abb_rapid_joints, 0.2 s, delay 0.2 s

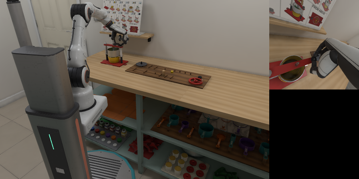R joints -9 28 77 -61 77 60, 749 -12 1024, 0 -2 -100, 51 -86 2, 8, tips 21 45 154, 25 86 156, 9 64 89, -15 61 80, -31 59 73. Torso joints 467. Base. Camera -795 -582 1495, 84 25 -48, 27 -96 -3
MoveAbsJ [-9.2,28.1,76.8,-61.4,77.3,60.5], vmax, fine, tool0;
g_MoveTo 8.3;
Set_thumb [20.7,45.5,153.6];
Set_index [25.1,86.2,156.1];
Set_middle [9.3,63.8,88.8];
Set_ring [-14.6,60.9,79.6];
Set_little [-30.9,59.1,72.5];
Set_torso [467.0];
Set_base [0.0,0.0,0.0];

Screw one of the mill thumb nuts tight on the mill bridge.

MoveAbsJ [-9.7,29.6,74.6,-62.8,81.2,61.8], vmax, fine, tool0;
g_MoveTo 0.0;
Set_thumb [29.0,61.4,146.7];
Set_index [28.0,70.5,148.0];
Set_middle [9.3,63.8,88.7];
Set_ring [-14.1,60.8,79.7];
Set_little [-30.2,59.0,72.6];
Set_base [-0.1,0.0,0.0];
